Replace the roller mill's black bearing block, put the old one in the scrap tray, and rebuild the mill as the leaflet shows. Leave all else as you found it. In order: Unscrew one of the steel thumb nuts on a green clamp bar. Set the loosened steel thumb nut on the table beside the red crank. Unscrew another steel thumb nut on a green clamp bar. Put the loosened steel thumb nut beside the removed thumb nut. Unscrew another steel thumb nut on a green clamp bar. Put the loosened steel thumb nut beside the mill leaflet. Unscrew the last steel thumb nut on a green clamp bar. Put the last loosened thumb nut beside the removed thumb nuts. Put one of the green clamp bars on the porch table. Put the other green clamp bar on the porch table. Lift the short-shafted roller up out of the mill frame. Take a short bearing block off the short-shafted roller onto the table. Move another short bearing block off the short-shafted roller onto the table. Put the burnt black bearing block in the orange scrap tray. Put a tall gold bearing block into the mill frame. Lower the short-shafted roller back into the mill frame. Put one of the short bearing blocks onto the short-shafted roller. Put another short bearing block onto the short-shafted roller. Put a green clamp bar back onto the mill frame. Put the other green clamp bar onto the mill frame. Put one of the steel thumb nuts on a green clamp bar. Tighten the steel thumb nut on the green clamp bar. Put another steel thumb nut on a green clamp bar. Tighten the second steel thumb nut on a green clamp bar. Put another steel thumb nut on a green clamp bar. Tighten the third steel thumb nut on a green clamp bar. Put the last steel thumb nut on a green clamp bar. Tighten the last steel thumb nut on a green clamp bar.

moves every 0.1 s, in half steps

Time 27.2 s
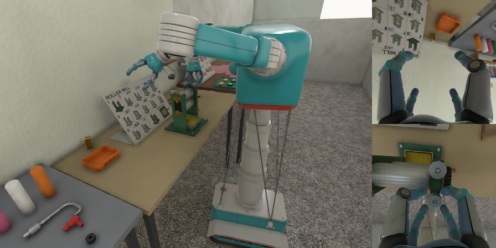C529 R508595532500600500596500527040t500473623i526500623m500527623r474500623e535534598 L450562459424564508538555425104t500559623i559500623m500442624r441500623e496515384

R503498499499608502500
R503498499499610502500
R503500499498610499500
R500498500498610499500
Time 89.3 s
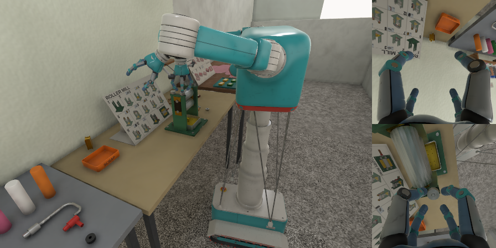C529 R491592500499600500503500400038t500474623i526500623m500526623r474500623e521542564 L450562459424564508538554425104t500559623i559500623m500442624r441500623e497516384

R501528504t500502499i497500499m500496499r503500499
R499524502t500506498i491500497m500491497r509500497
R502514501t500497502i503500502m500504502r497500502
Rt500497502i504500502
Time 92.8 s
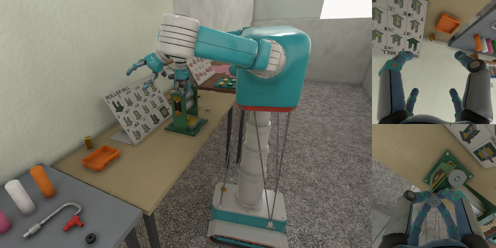C529 R491596500500600500547500588021t500483623i517500622m500517622r483500622e522541565 L450562459424564508538554425104t500559623i559500623m500442624r441500623e497516384

R499496502502390501500
R499496502502392501500
R499496502502392501500
R499496502502392501500
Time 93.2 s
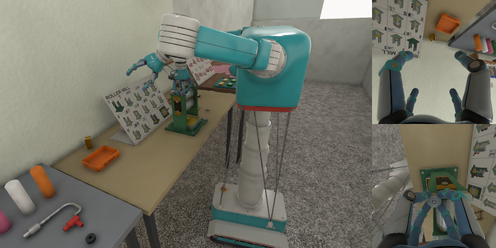C529 R491596500500600500479500598021t500483623i517500622m500517622r483500622e522540565 L450562459424564508538554425104t500559623i559500623m500442624r441500623e497516384

R499496502502392501500
R499496502502390501500
R499496502502392501500
R499496502502392501500
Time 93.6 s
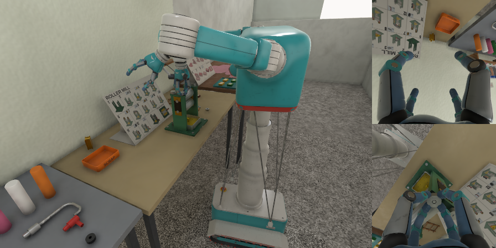C529 R491596500500600500415500553021t500483623i518500622m500517622r483500622e522540565 L450562459424564508538554425104t500559623i559500623m500442624r441500623e497516384

R500496500502390501500
R500496500502390501500
R500496500503392499500
R500496500503392499500
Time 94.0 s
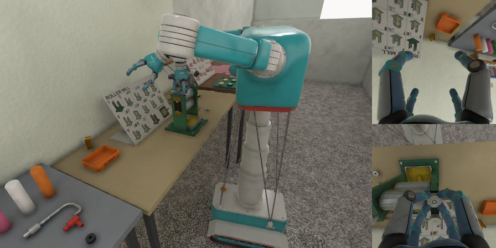C529 R491596500500600500406500466021t500483623i518500622m500517622r483500622e521539565 L450562459424564508538554425104t500559623i559500623m500442624r441500623e497516384

R502496501500392500500
R502496501500398500500t500509495i487500493m500486493r512500494
R502496501500434500500t500503498i495500498m500495498r504500498
Rt500499500i501500500m500501500r499500500
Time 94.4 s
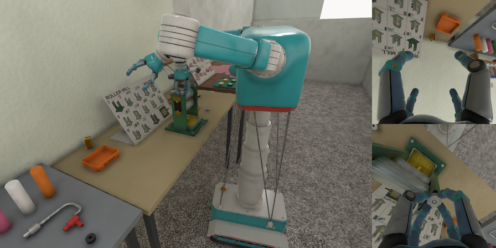C529 R491596500500600500441500419022t500482622i519500623m500518623r483500622e522539565 L450562459424564508538554425104t500559623i559500623m500442624r441500623e497516384

R502496501t500498500i502500500m500502500r498500500
R502496501500508500500t500497500i503500500m500503500r497500500
R502496501500546500500t500496500i503500500m500503500r496500500e501506503
R503498499500586500500t500493500i506500500m500506500r494500500
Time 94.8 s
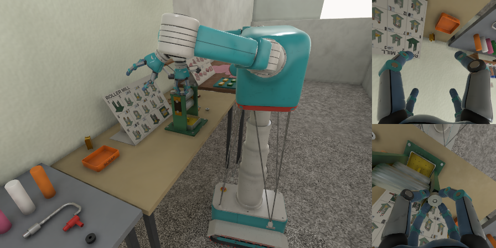C529 R491595501500600500430500428028t500479623i521500623m500521623r480500622e522540565 L450562459424564508538554425104t500559623i559500623m500442624r441500623e497516384

R503500499499604502500i505500500r494500501
R503500499499608502500m500504500
R502498501498610499500r497500501
R503498499498610499500
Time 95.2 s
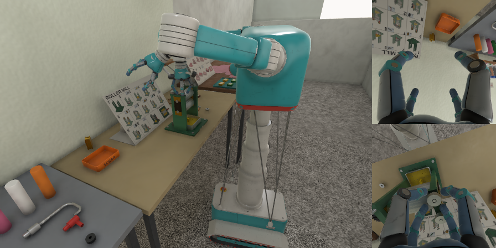C529 R491595501500600500400500509039t500474623i526500623m500526623r474500623e522540565 L450562459424564508538554425104t500559623i559500623m500442624r441500623e497515384

R502500501498610499500m500501500
R503498499499610502500
R502498501499610502500
R503498499497610501500
